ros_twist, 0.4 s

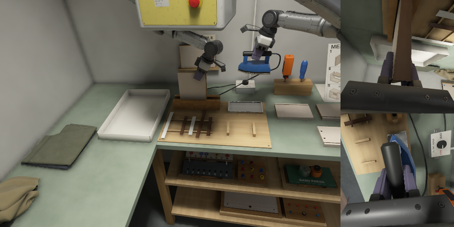R 313 -200 303, -8 34 -94, 98 21 0, 25. L 255 76 195, -11 48 -87, -98 -21 0, 18. Base. Camera -798 -334 778, 70 41 -58, 42 -90 -13

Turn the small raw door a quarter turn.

right_twist: {linear: {x: 0.000, y: 0.000, z: 0.000}, angular: {x: 0.00, y: 0.00, z: 0.00}}
right_gripper: {position: 0.000}
left_twist: {linear: {x: 0.000, y: 0.001, z: 0.000}, angular: {x: 0.00, y: 0.00, z: 0.00}}
left_gripper: {position: 0.033}
cmd_vel: {linear: {x: 0.000, y: 0.000}, angular: {z: 0.000}}
